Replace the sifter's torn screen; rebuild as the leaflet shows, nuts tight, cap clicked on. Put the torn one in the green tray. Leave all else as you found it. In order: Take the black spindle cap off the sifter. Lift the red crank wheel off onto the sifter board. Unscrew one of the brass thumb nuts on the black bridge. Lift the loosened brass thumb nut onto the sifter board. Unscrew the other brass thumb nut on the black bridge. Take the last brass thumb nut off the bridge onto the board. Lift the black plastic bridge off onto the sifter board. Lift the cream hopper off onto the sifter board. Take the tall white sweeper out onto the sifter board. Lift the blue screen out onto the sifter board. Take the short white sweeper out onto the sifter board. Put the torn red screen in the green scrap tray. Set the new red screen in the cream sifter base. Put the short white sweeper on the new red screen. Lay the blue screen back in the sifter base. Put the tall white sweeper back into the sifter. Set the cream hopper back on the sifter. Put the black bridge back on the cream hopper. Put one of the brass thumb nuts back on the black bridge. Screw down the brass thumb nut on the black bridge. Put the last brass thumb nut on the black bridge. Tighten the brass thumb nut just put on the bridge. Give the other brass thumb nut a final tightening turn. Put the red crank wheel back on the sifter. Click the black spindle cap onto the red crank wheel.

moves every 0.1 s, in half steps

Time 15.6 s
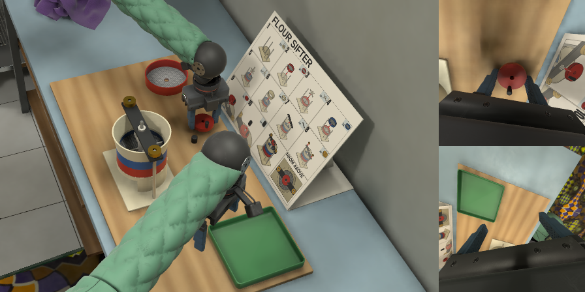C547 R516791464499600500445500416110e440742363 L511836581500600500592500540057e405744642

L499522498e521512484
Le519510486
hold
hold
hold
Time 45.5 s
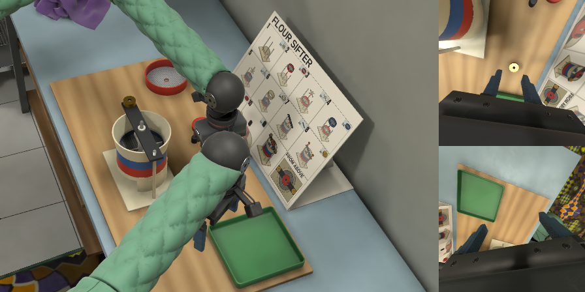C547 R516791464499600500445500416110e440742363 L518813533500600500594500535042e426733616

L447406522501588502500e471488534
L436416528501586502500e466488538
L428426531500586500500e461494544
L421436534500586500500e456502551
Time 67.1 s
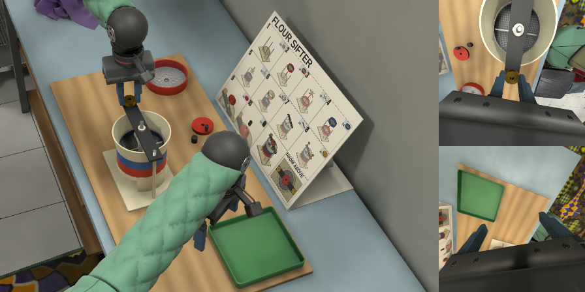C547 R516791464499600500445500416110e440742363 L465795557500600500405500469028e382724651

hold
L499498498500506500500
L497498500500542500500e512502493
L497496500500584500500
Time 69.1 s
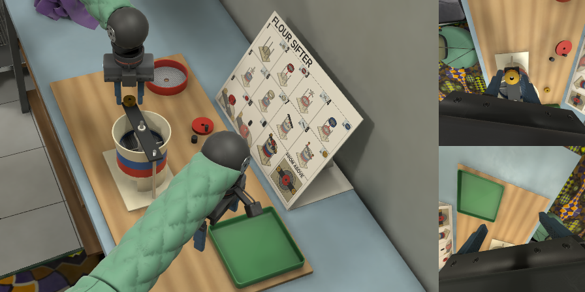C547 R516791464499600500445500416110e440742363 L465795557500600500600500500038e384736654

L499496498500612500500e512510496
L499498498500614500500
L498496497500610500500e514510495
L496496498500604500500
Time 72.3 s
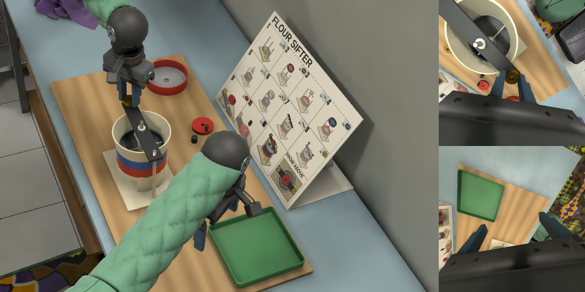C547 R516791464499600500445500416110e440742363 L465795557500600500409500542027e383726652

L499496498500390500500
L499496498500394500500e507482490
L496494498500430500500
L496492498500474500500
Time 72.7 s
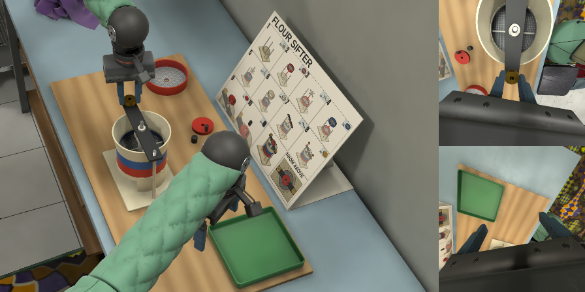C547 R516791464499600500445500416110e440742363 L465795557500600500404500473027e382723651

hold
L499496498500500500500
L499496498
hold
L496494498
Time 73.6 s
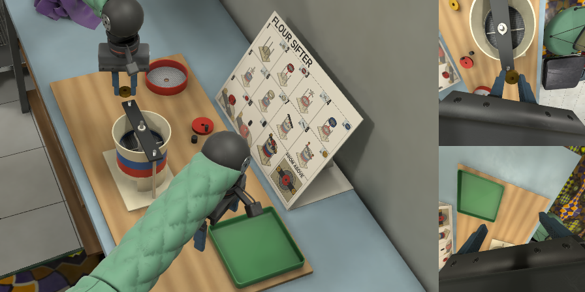C547 R516791464499600500445500416110e440742363 L463789557500600499400500493027e379723652

L440502513502590499500e476532525
L438528514500594500500e478540524
L447546512501594502500
L453556510501596502500
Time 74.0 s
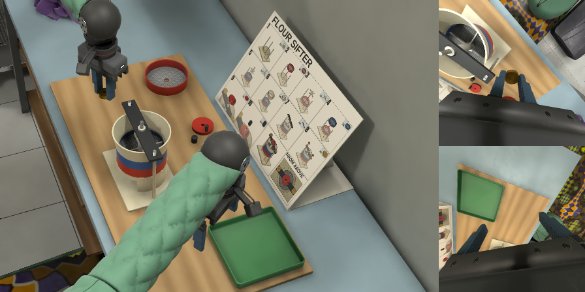C547 R516791464499600500445500416110e440742363 L451794560500600500419501558027e372731659

L460558507500592500500e491538514
L462562506500594500500
L468562504500594500500
L472566503500594500500e502536509
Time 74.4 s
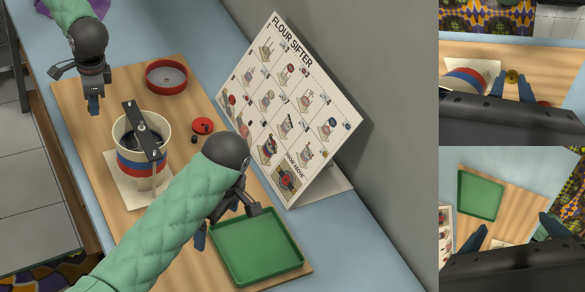C547 R516791464499600500445500416110e440742363 L443810562500600500484500599027e368740663

L478568504500594500500e505526504
L482570503500596500500e508524501
L488568501500594500500e514524499
L492566499500590500500e517524500
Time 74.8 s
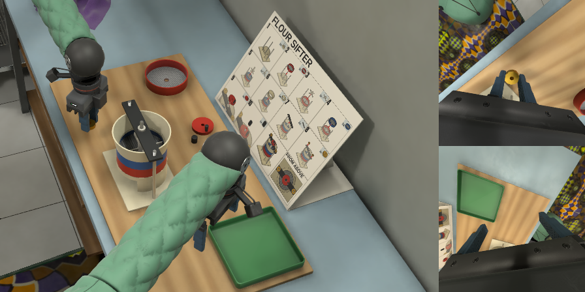C547 R516791464499600500445500416110e440742363 L440825563499600500552501585027e368746664

L492560499500574500500e519534498
L494550499500552500500e516536501
L497534500500528497500
L499522498
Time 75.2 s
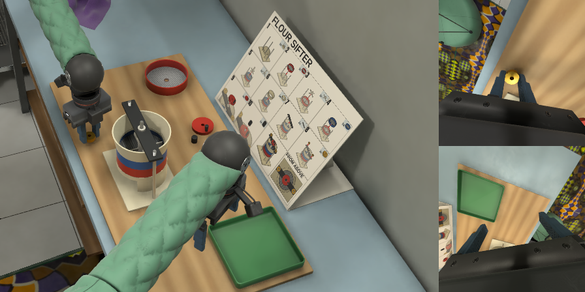C547 R516791464499600500445500416110e440742363 L439836563500600500577500564027e369753664

L498508497
hold
L499496498500500500500
hold
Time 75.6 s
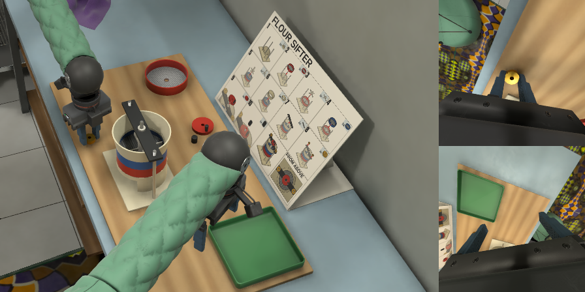C547 R516791464499600500445500416110e440742363 L439837563500600500577500564027e369753664

L499498498500500500515
hold
hold
hold
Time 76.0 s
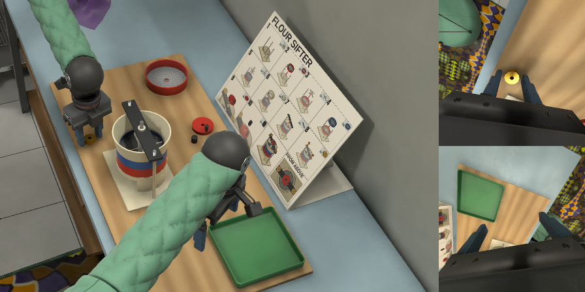C547 R516791464499600500445500416110e440742363 L439837563500600500577500564042e370753664

L497492500
L497470500500502500500
L498442497500504500506
L501416494500506500500
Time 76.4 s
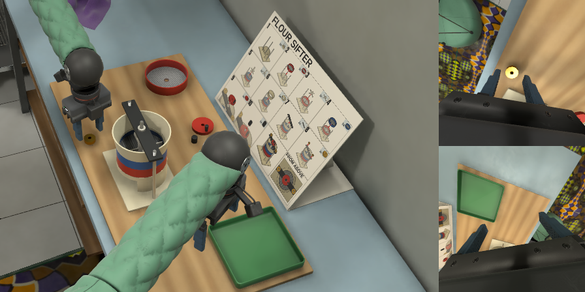C547 R516791464499600500445500416110e440742363 L439829563500600500578500563048e368752665

L502398493500508500500e502468493
L508388491500510500500e507458490
L515390486501512502500
L524390479501512502500
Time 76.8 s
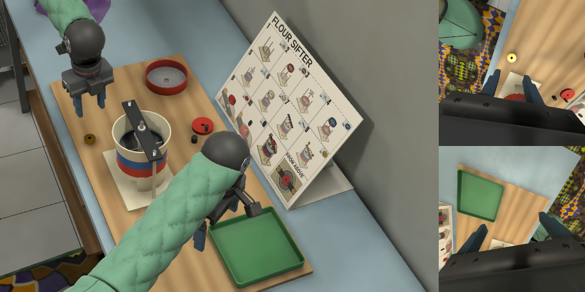C547 R516791464499600500445500416110e440742363 L441809561500600500582500557048e368745664

L532396473500512500500
L542408463500510500500e554446462
L554418455502510499500e567438450
L566438445502510499500e578446441
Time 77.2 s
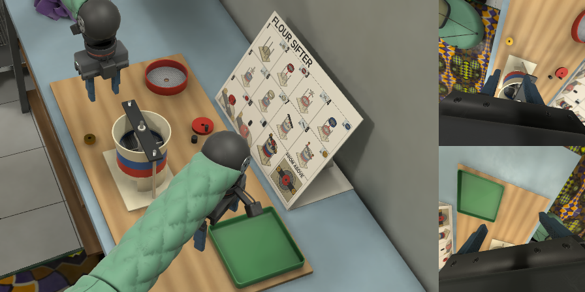C547 R516791464499600500445500416110e440742363 L453787553500600500587500549048e377733657

L578460437500512500500e590458433
L579488436500512500500e591472432
L578508437500510500500e588482434
L557520452499508498500
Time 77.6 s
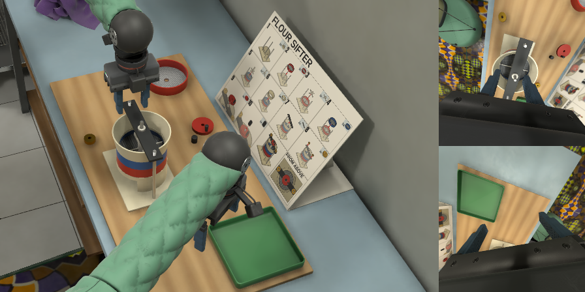C547 R516791464499600500445500416110e440742363 L470786540499600500591501542048e395725644

L536524468500506497500
L516514485
L502504493
hold
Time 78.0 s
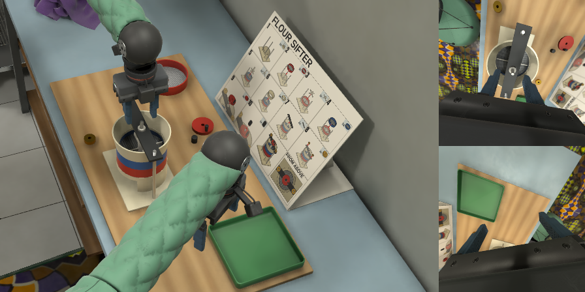C547 R516791464499600500445500416110e440741363 L473789537500600500591500541048e400726640

hold
hold
hold
L500498497
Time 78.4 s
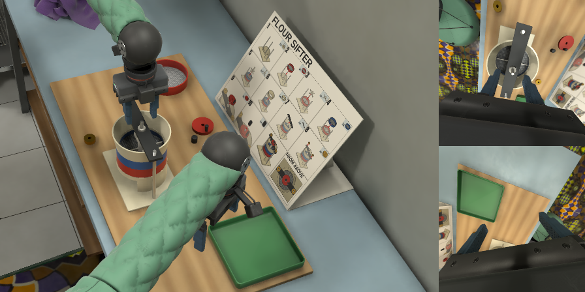C547 R516791464499600500445500416110e440742363 L474789537500600500591500541048e400726640

hold
hold
L499496498
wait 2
L497522500500502500500
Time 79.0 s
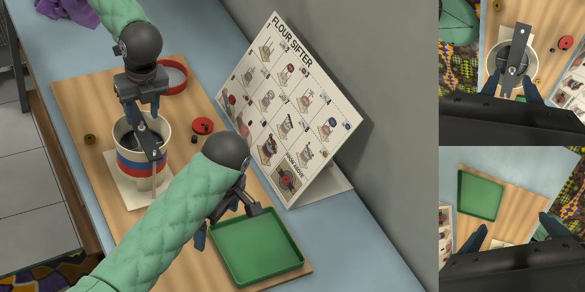C547 R516791464499600500445500416110e440742363 L474790537500600500591500541048e400726640

L497546500
L497546500e517518492
L498532497
L498514497
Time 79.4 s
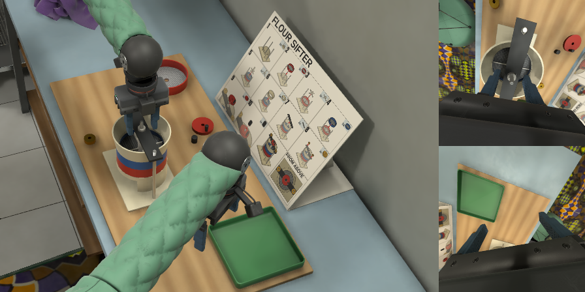C547 R516791464499600500445500416110e440742363 L474799537500600500592500540048e401729640

hold
hold
L496496498500500500460
L499496498500500500460
L499496498500500500460
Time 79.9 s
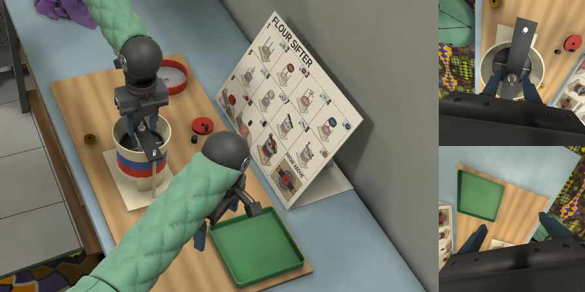C547 R516791464499600500445500416110e440742363 L474799537500600500592500540044e401729640

L498496497500500500460
L498496497500500500490
L498496497500500500490
L497496500500500500490
hold
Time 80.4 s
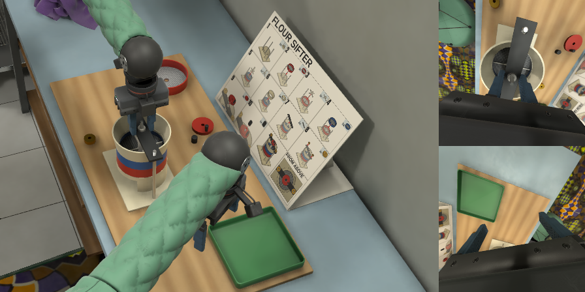C547 R516791464499600500445500416110e440742363 L474799538500600500592500540031e401729640

hold
hold
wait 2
L498468497
L500438500
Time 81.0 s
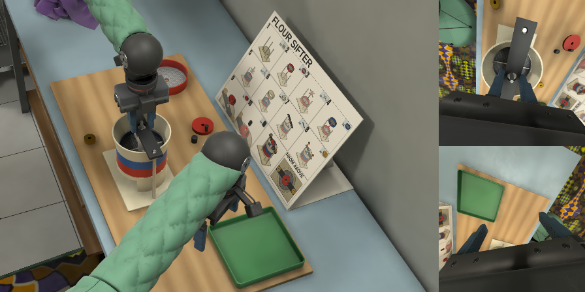C547 R516791464499600500445500416110e440742363 L474795537500600500592500540031e401729640

L506418518e492480499
L516414541e484480505
L526424565e480492513
L534450582e480506517
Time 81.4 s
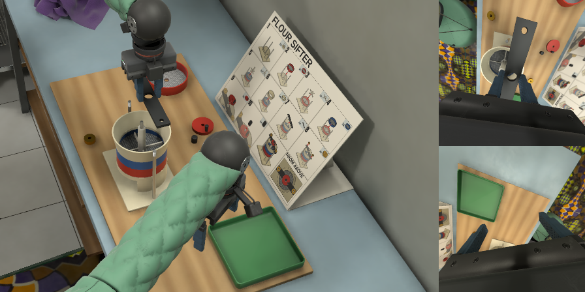C547 R516791464499600500445500416110e440742363 L478779548500600500592500540031e396725643

L540486593e483520520
L538524587e490530520
L532558576e498540517
L523580558e504542512
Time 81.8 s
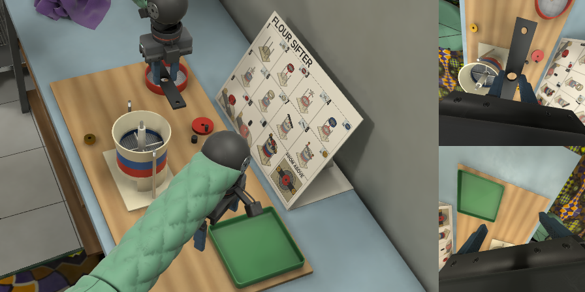C547 R516791464499600500445500416110e440742363 L486787566499600500592501540031e390730648

L516598541e509544508
L510602527e514544505
L507606520e517540500
L504608515
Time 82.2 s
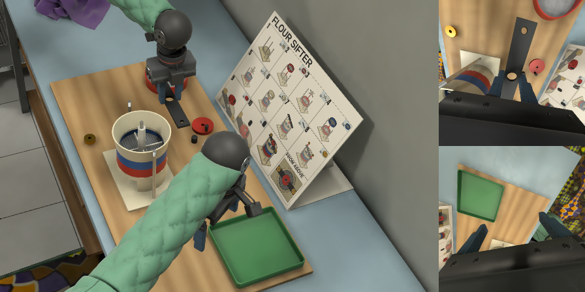C547 R516791464499600500445500416110e440742363 L489810573499600500592500540031e390739651

L502606509
L501602504500500500500e527536490
L498590501
L499572498
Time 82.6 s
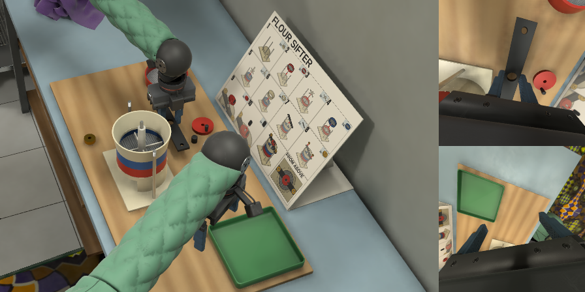C547 R516791464499600500445500416110e440742363 L489832574499600500592501540031e393747651

L496550498
L496528498
L499508498
hold
